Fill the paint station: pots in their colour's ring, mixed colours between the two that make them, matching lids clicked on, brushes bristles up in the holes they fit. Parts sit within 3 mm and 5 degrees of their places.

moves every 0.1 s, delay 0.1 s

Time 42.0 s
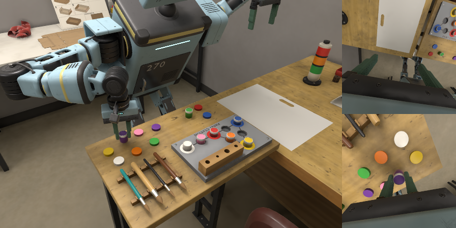C536 R458640410500600500403500476029e382591416 L586575495500600500417500444110e605541567

R550493507e551494469
R551495508e553497473
R550496509e553499478
R551496509e554495483
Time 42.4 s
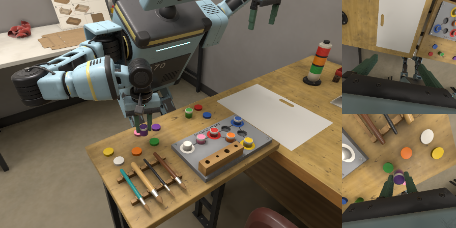C536 R477636413499600500403499475029e402589403 L586575495500600501417500444110e604542566

R550496508500500499500
R551496508
R550498509
R550496508
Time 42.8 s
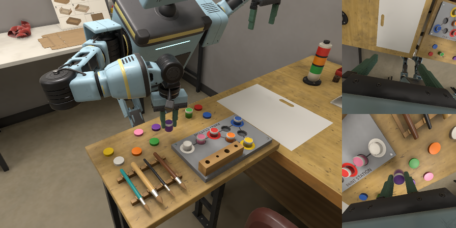C536 R499634416499600500403499476029e425588397 L586575495500600501417500444110e605541567

R550496508
R549496508
R550496508e547494508
R550496508e549492512
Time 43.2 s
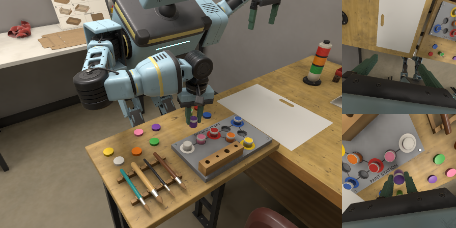C536 R517633419499600500403499476029e448587398 L586575495500600501417500444110e605541567

R550498509
R548501508
R539505506
R526507504
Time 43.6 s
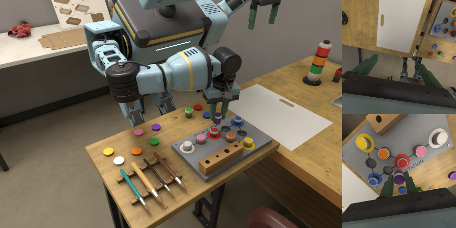C536 R539632422499600500403499476029e468585404 L586575495500600500417500444110e604542567

R513506502
hold
hold
hold
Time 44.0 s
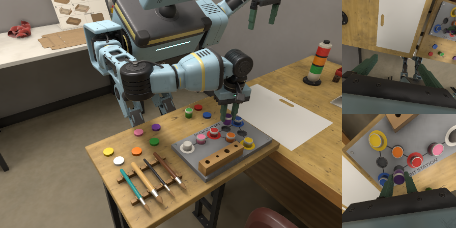C536 R549634424500600500403500476029e475586407 L586575495500600500417500444110e604542567

R500510500
R500519501
R500520501
R500515500
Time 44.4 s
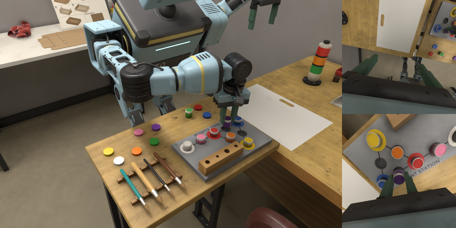C536 R549638424500600500403500476029e474588407 L586575495500600500417500444110e604542567

R500512500
R500510500
R500506500
hold
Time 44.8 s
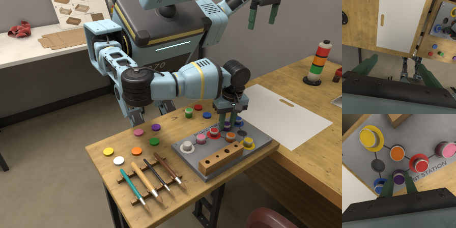C536 R549644424500600500403500476029e474591407 L586575495500600500417500444110e604542567

hold
R500502500500500500511
hold
hold
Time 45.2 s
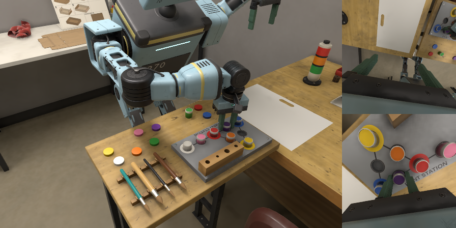C536 R549644424500600500403500476032e474591407 L586575495500600500417500444110e604542567

hold
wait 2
R498485501
R494472504500500500504
R480476515
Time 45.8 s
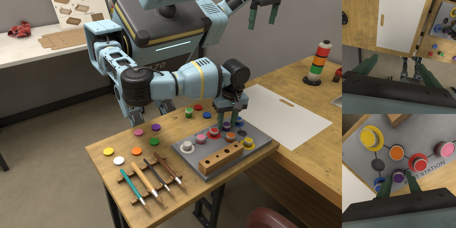C536 R548640424500600500403500475040e474590407 L586575495500600500417500444110e604542567

R466491526
R458500531
R457503532
R457504532e477501491
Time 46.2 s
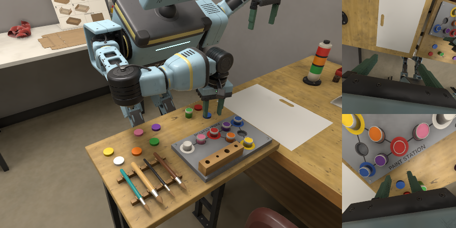C536 R534636435500600500403500475044e466588403 L586575495500600500417500444110e604542567

R459504531e482499494
R466504526e484499494
R475503519501500500500
R486502510
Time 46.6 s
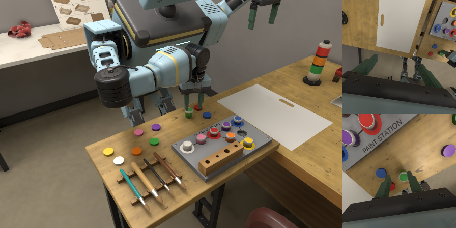C536 R519638446500600500403500475044e458588400 L586575495500600500417500444110e604542567

hold
hold
hold
R500511501
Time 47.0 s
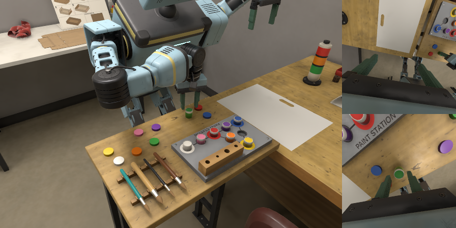C536 R516638449500600500403500476044e457588400 L586575495500600500417500444110e604542567

R500521501
R500520500
R500511500
R500504500
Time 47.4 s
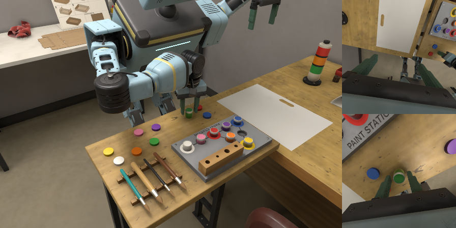C536 R516645449500600500403500475044e457592400 L586575495500600500417500444110e604542567

R500501500
hold
R500500500500500500460
R500500500500500500460
R500500500500500500462
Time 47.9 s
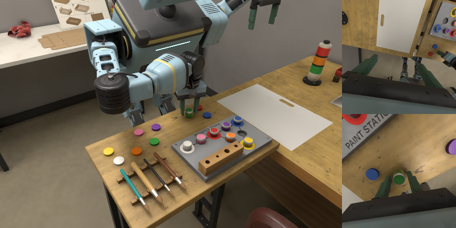C536 R516646449500600500403500475038e457592400 L586575495500600500417500444110e604542567

hold
hold
hold
R508489494
R517479488
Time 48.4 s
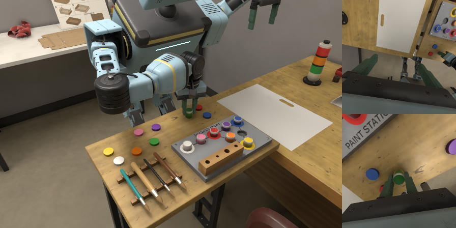C536 R516646449500600500403500475028e457592400 L586575495500600500417500444110e604542567

R529477480
R540482474
R545485471
R546486470499500500500
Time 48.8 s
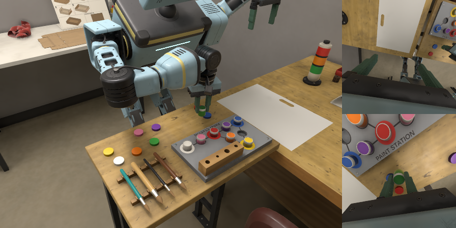C536 R527637441500600501403500475028e462588401 L586575495500600500417500444110e604542567

R545486470
R545487470
R545492470
R543499472
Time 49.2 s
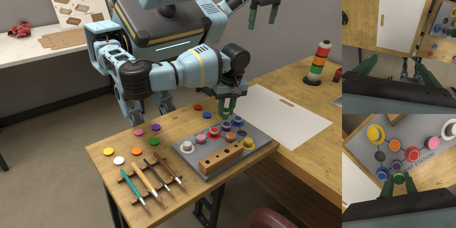C536 R549630426500600501403500475028e474585407 L586575495500600500417500444110e604542567

R534508477
R522513485
R511511492
hold
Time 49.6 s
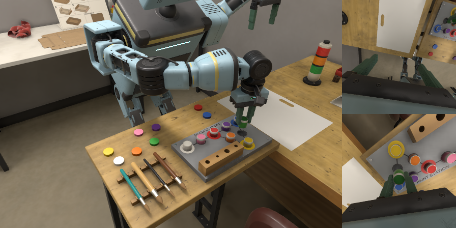C536 R562634418500600500403500475028e485586414 L586575495500600500417500444110e604542567

hold
R500500500
R500502500
R500510500
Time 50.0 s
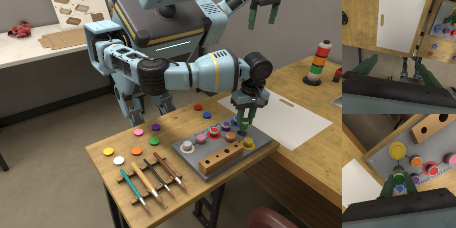C536 R562634418500600500403500475028e486586415 L586575495500600500417500444110e604542567

R500519500
R500519500
R500515501
R500511500
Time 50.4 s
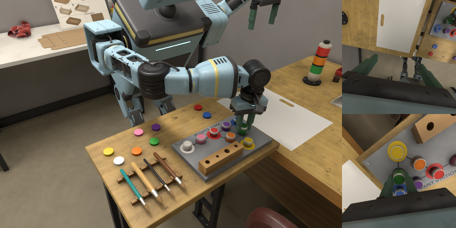C536 R562641418500600500403500475028e486590414 L586575495500600500417500444110e604542567

R500510500
R500506500
hold
hold
R500502500500500501512
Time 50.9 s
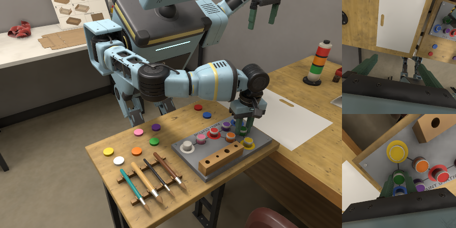C536 R562644418501600500403500475028e486591414 L586575495500600500417500444110e604542567

hold
hold
hold
hold
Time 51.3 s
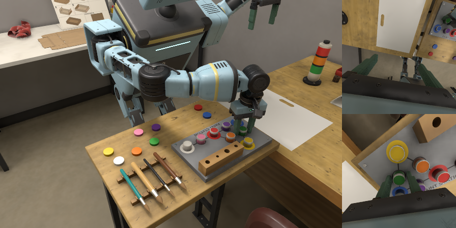C536 R562644418500600500403500475040e486592415 L586575495500600500417500444110e604542567

hold
R500485500
R499472501
R492471510
R483481519500500500508
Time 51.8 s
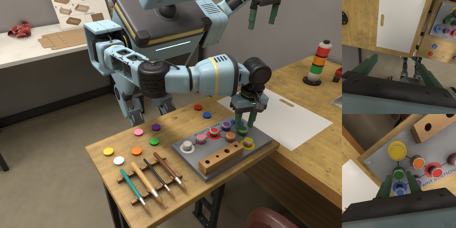C536 R562638418500600500403500475040e486589415 L586575495500600500417500444110e604542567

R475495527e481494487
R471508532
R469514535
R469516536501500500500
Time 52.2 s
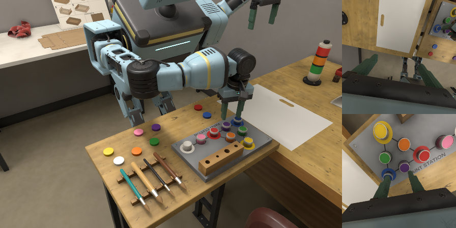C536 R551636430500600499403500475048e479586410 L586575495500600500417500444110e604542567

R468516535
R470515534
R475512528
R482509520
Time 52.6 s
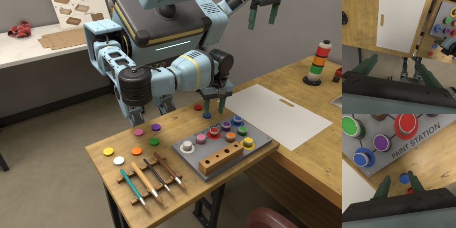C536 R538643445500600500403500475048e473590406 L586575495500600500417500444110e605542567

R491505511
R497502504
R500500501500500500500
R500500500
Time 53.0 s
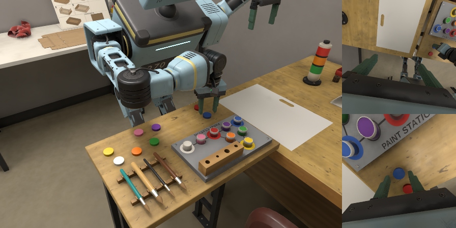C536 R534644449500600500403500475048e472591406 L586575495500600500417500444110e605542567

R500501500
R500506499
R500512499
R500512500
R500508500
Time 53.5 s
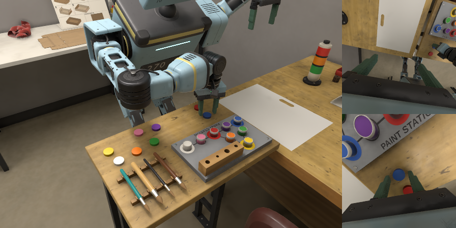C536 R534646449500600500403500475048e472593406 L586575495500600500417500444110e604542567

hold
R500501500
R500500500500500500460
R500500500500500500460
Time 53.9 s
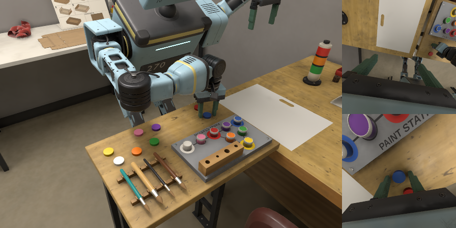C536 R534649449500600500403500476048e472594406 L586575495500600500417500444110e604542567

R500500500500500500460
R500500500500500500490
R500500500500500500490
R500500500500500500490
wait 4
R507488496
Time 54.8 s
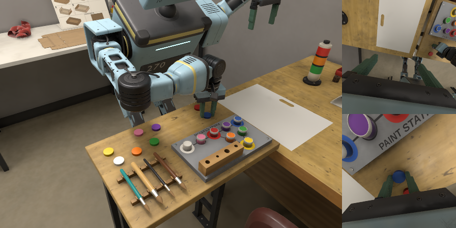C536 R534649449500600500403500476034e472594406 L586575495500600500417500444110e604542567

R516477490
R528475483
R537478477
R542479475
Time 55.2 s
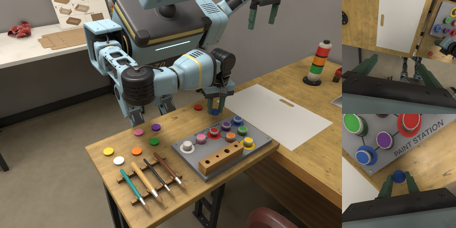C536 R543640444499600500403500475034e475590407 L586575495500600500417500444110e604542567

R542480475
R535484479
R525489485
R513494491
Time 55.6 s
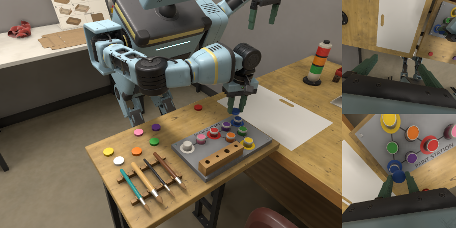C536 R558633435499600501403500475034e485586414 L586575495500600500417500444110e604542567

R504498497
hold
hold
R500509500
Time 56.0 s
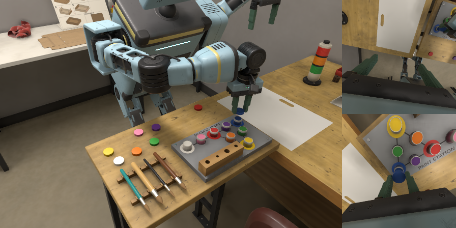C536 R561632433500600500403500475034e487585416 L586575495500600500417500444110e604542567

R500517500
R500517500
R500511500
R500508500
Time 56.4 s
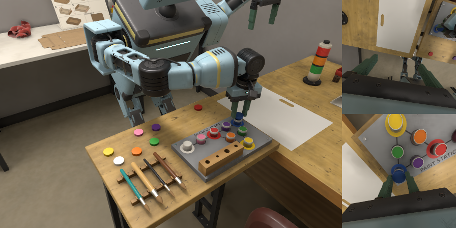C536 R561637433500600500403500475034e487588415 L586575495500600500417500444110e604542567

R500506500
R500504500
hold
hold
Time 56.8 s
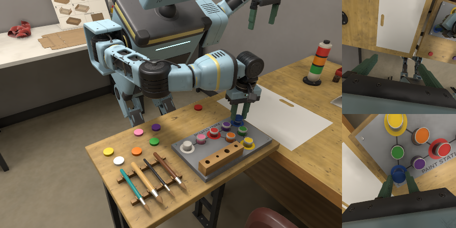C536 R561640433500600500403500475034e487589415 L586575495500600500417500444110e604542567

hold
R500500500500500500510
R500500500500500500509
hold
hold
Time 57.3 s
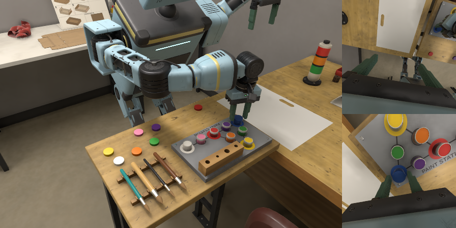C536 R561640433500600500403500475043e487589415 L586575495500600500417500444110e604542567

R500497500
R500492500
R500491500
R500495500
R500498500
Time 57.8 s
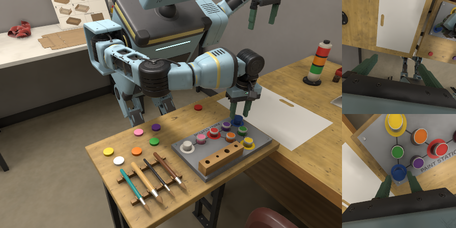C536 R561637433500600500403500475043e487588415 L586575495500600500417500444110e604542567

hold
R500500500500500500472
hold
hold
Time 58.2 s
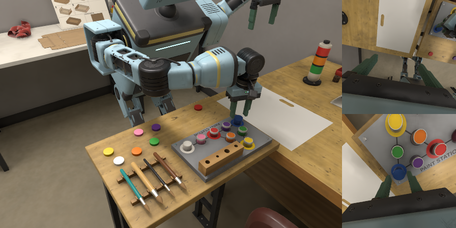C536 R561637433500600500403500475042e487587415 L586575495500600500417500444110e604542567

hold
hold
hold
R500503500
R500508500
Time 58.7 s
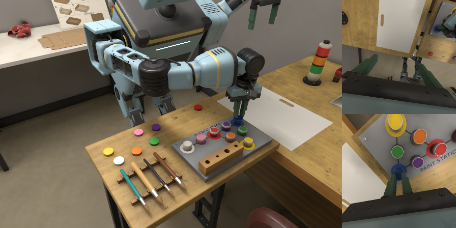C536 R561637433500600500403500475015e487588415 L586575495500600500417500444110e604542567

R500512500
R500512500
R500515500
R500517500
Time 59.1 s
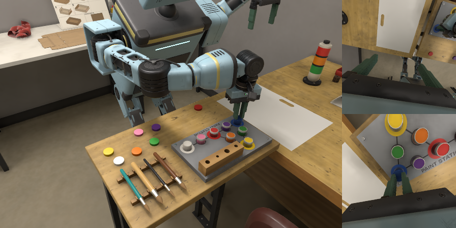C536 R561639433501600500403501475015e487589415 L586575496500600500417500444110e604541567

R500518500
hold
hold
R492503506
R483491514501500501533
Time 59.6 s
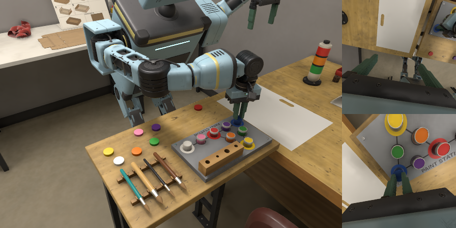C536 R561639433501600499403501476015e487589415 L586575496500600500417500444110e605542567

R471493525
R463500532e482498487
R460509536500500500500e482501488
R460511536
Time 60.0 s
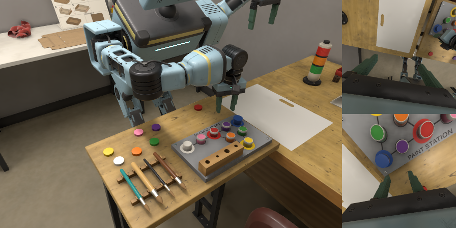C536 R548638444500600500403500475048e481588411 L586575495500600500417500444110e604542567

R460511535
R460512534
R467509528
R476507520
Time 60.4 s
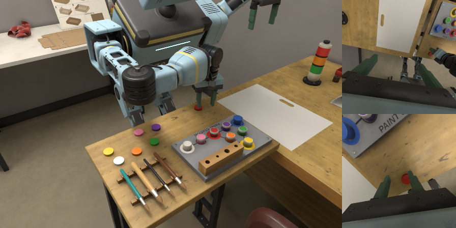C536 R531643459500600500403500475048e475590407 L586575495500600500417500444110e604542567

R488504511
R496501504
hold
hold
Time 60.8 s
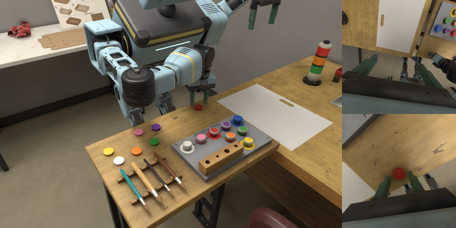C536 R526644463500600500403500476048e474591407 L586575495500600500417500444110e604542567

R500507500
R500512500
R500512500
R500508500
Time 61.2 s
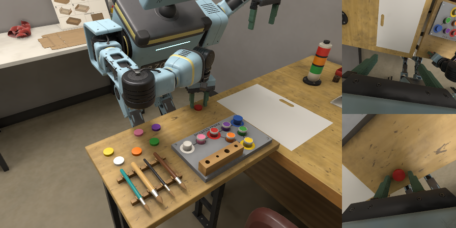C536 R526647463499600500403499476048e474593407 L586575495500600500417500444110e604542567

R500504501
R500501500500500499500
hold
R500500500500500500460
